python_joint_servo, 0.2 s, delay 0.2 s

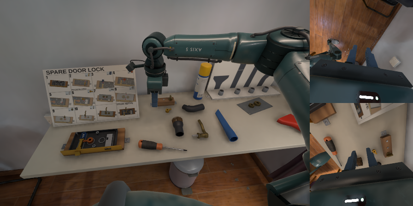R joints 101 30 -99 90 -80 86 -15, 493 -118 108, 0 0 -100, 96 -27 0, 30. L joints 96 90 -89 90 90 -97 95, 371 558 112, 0 1 -100, 100 7 0, 26. Torso joints 253. Base. Head -14 41. Camera 111 -21 443, 73 -19 -66, -25 -97 0
right.servo_j([1.767, 0.521, -1.736, 1.579, -1.397, 1.503, -0.263])
right.gripper.move(0.030)
left.servo_j([1.671, 1.563, -1.553, 1.573, 1.564, -1.686, 1.652])
left.gripper.move(0.026)
torso.move(0.253)
base.move(0.000, 0.000, 0.000)
head.move(-0.249, 0.720)

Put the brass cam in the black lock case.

right.servo_j([1.685, 0.626, -1.753, 1.491, -1.468, 1.459, -0.975])
left.servo_j([1.670, 1.563, -1.554, 1.573, 1.564, -1.684, 1.652])
